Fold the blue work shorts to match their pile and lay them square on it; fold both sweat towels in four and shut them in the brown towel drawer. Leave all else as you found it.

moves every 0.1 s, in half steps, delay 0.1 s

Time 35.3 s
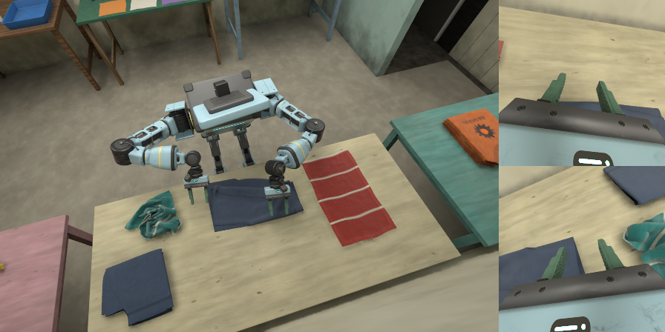C559 R431763356507565424400500491059e352716402 L526763339507565424400500491059e574735437

R504502502504500500503 L498502504504500500503
R508506503508502500507e507506492 L495506508508502500508
R514512507514502501500 L489510515514502499500
R523518509520502501508 L485516523520502501507
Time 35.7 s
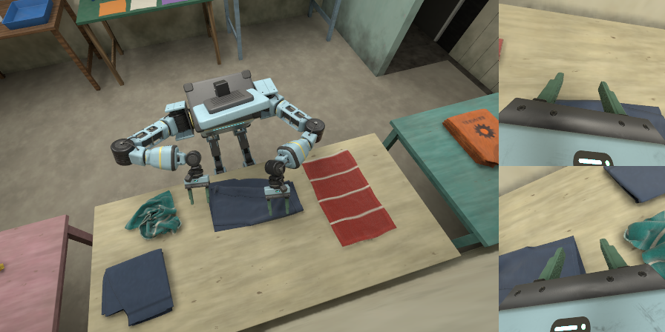C559 R432764356506568427400501492066e354717400 L525764341506568427400500492067e573735436

R529522512526504500500 L482522529526504500500
R535524516532504500507 L478526535532504500508
R537526516534504500500 L476526538534504500500
R537526516534506500508 L474524540534506500507
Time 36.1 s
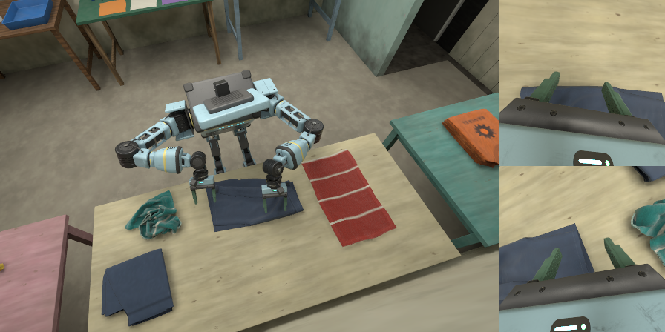C559 R439769359504582442400501495081e362716396 L521769347504581442400501494082e570734434

R537526518534506500500 L476524540534506500500
R537524518534504500507 L477524542534504502507e477494483
R535524518534504502500e543504481 L476524540534504502500e475494484
R535524518534504502507e545506481 L476522540534504500508
